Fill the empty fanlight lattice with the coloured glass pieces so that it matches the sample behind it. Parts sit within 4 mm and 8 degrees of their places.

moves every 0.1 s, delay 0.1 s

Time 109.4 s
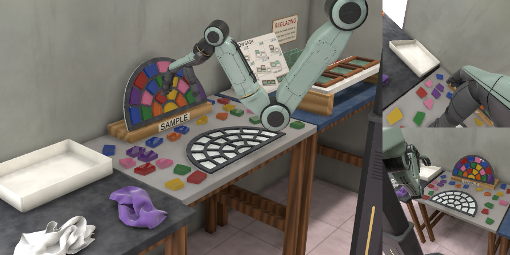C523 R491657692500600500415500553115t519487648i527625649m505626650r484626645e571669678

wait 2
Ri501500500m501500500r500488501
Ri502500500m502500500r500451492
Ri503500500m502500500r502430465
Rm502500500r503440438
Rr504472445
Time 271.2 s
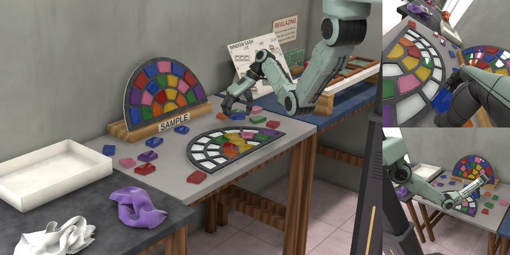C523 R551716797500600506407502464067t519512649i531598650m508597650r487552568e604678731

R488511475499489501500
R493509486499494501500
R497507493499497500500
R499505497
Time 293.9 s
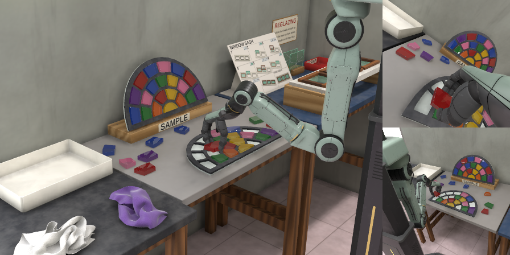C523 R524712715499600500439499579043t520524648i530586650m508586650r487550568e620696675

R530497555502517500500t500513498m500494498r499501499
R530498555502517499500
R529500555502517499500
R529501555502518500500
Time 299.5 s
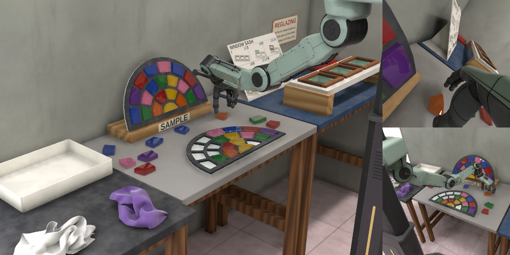C523 R538721834500600500569500572081t520506648i531607650m508606650r487548579e572656740

hold
R499511500t500503500i500499500m500498500
R499522500t500507500i500496500m500494500
R499520500t500510500i500492500m500491500
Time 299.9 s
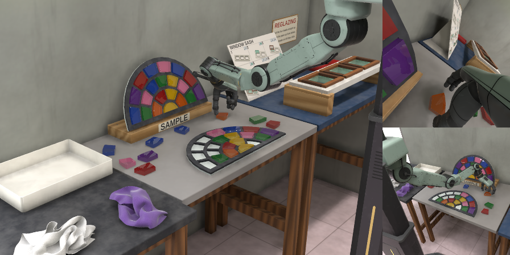C523 R538725834500600500569500572079t520507648i531606650m508605650r487548579e571656740

R499511500t500511500i500490500m500490500
R500505500t500511500i500489500m500489500
R501501500500501501500t500510500i500489500m500489500
Rt500507500i500495500m500495500
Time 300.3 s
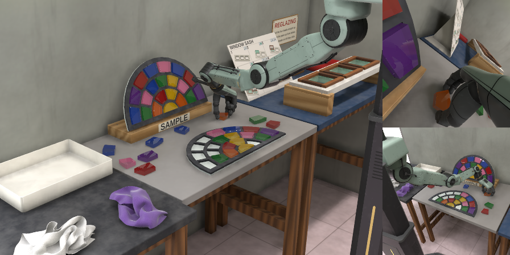C523 R538729834500600500569500572054t520520649i531594650m508592650r487548579e570654741

R500500500500500500500t500497500i500499500m500499500
R500499500t500503499i500498499m500499499r500500499
R500497500t501509499i499495499m500496499r500500497
R500493500t501514498i499493499m500494498r500500496
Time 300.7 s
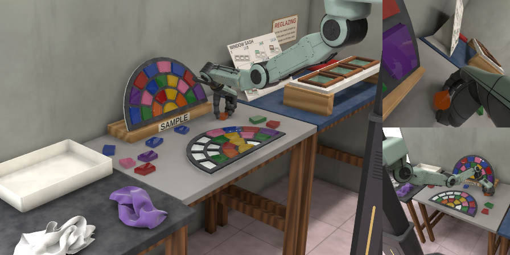C523 R538729834500600500570500572050t520521648i531591650m508589650r487548578e571654741

R500485500
R500479499t501514498i499491499m500493499r500500497
R502479494500497500500m500493499r500500497
R503480490500493499500r500500497
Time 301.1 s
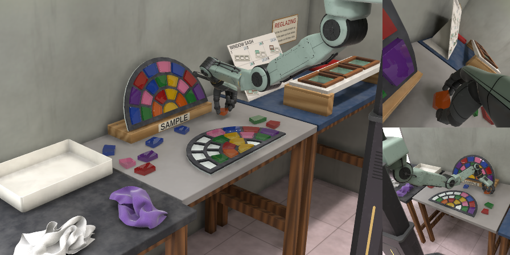C523 R538722833500600500569500572048t520523649i531590650m508589650r487548575e571656740

R505484485500491499500r500501497
R507488482500489499500r500501497
R508492479499488499500
R508492478499487499500r500501497
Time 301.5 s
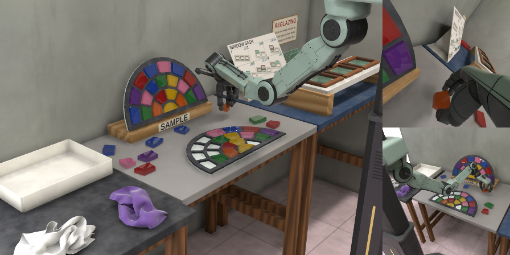C523 R540715826501600501557499582048t520522649i531590650m508588650r487549571e577667732

R509493476500485499500
R511494472500483498500
R512494469500481498500t500514498r500502499
R513495466500479499500
